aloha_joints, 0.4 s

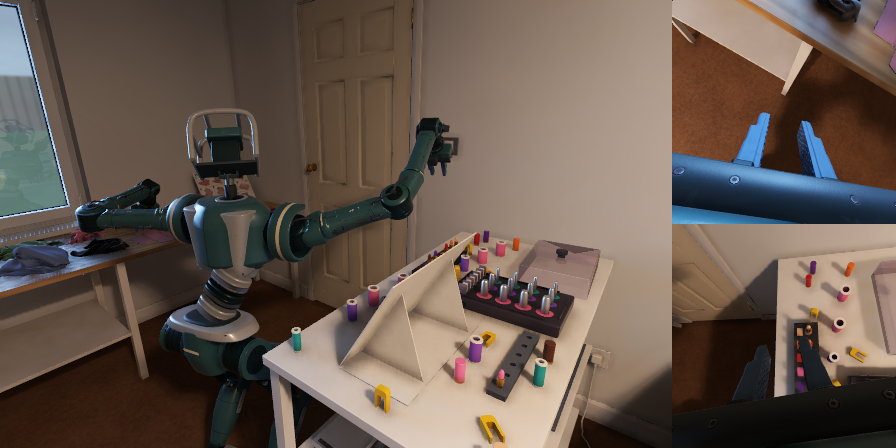R joints 132 66 -91 63 -92 92 0, 514 -549 375, 63 -4 -78, -7 -100 0, 33. L joints 83 132 -73 120 70 -93 -100, 145 649 139, -2 50 -86, 100 4 0, 33. Torso joints 252. Base. Camera -848 -814 603, 85 43 -30, 44 -90 -3
[1.452, 2.300, -1.280, 2.103, 1.218, -1.616, -1.751, 0.30, 2.300, 1.155, -1.589, 1.099, -1.604, 1.604, -0.003, 0.30, 0.252, 0.000, 0.000, 0.000]

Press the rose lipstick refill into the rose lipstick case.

[1.453, 2.302, -1.283, 2.101, 1.218, -1.614, -1.753, 0.30, 2.301, 1.155, -1.589, 1.103, -1.605, 1.605, 0.000, 0.30, 0.252, -0.025, 0.033, -0.021]
